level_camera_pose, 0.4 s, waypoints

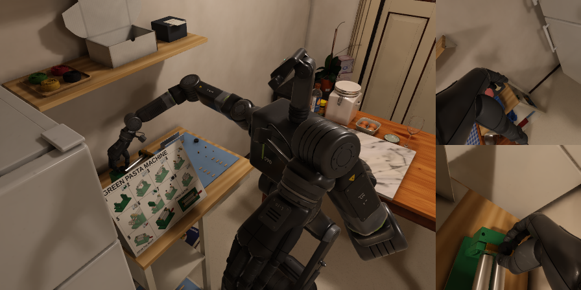R -451 947 1076, -1 100 1, -73 0 -68, 20, tips 20 28 125, 19 66 126, 2 60 125, -10 41 62, -22 41 56. L 56 468 295, 0 100 0, 77 0 63, 96, tips 15 12 123, 21 -106 124, 4 -106 125, -13 -107 122, -28 -104 102. Base. Camera 1090, -1 61 79, 100 2 0
R387737519499600501427500432020t500500500i500500500m500500500r500500500l500500500 L514617324500600500577500563096t500500500i500500500m500500500r500500500l500500500 B500500500

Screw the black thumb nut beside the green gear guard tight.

R387737519499600501427500432028t490496500i512496500m508509501
